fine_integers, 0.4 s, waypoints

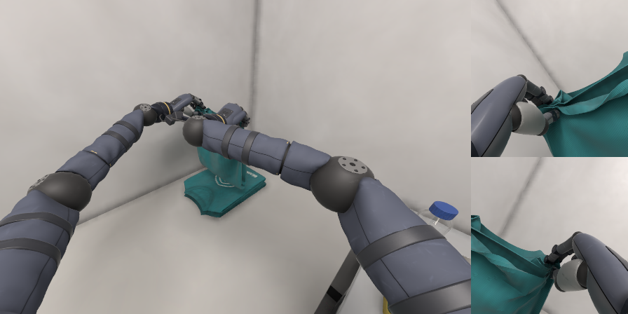R 709 96 1187, 70 -17 -69, 61 -36 71, 0, tips 6 53 118, 22 51 123, 5 66 128, -13 55 122, -27 55 109. L 821 253 1187, 65 -44 -62, -52 34 -78, 0, tips 21 -45 122, 21 -61 126, 4 -56 125, -13 -51 121, -27 -54 109. Base. Head 8 32. Camera 139 13 1412, 84 12 -53, 14 -99 0
70896,9554,118662,20879,13095,7278,0,566,5272,11826,2212,5138,12325,476,6586,12779,-1330,5469,12187,-2713,5497,10944,82129,25280,118671,-11866,22189,-10737,0,2082,-4474,12234,2139,-6064,12634,420,-5610,12456,-1282,-5117,12121,-2712,-5351,10938,0,0,0,1404,5592

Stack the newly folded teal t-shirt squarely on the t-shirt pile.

71167,9231,118083,20868,13092,7286,50,1977,7913,10157,1948,3555,11488,501,4629,11921,-1297,5305,12118,-2751,5544,10946,82454,24955,118131,-11896,21584,-10896,58,2131,-7954,10037,1936,-3355,11376,485,-4579,11934,-1283,-5113,12123,-2721,-5393,10939,-1,0,-4,1399,5594
